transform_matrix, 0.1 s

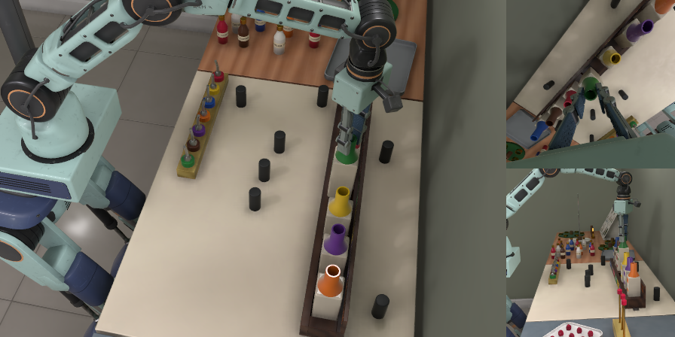R 629 72 1016, -1 0 -100, -51 -86 1, 26. Base. Camera 606 -750 1903, -13 62 -77, 98 20 0
matrix: 0.860 -0.511 -0.012 0.629 -0.511 -0.860 0.001 0.072 -0.010 0.005 -1.000 1.016; gripper: 0.026
base: 0.000 0.000 0.000

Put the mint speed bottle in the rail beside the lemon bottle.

matrix: 0.858 -0.514 0.003 0.632 -0.514 -0.858 0.004 0.073 0.000 -0.005 -1.000 1.006; gripper: 0.000
